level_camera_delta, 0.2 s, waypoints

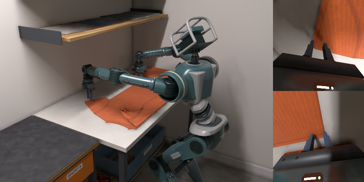R 28 764 2049, 1 100 0, -86 1 51, 30. L -319 760 1675, 0 100 1, 53 1 -85, 30. Base. Camera 1595, 0 39 92, 100 -1 0

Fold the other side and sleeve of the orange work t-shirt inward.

R499512500 L500511501 B500500500
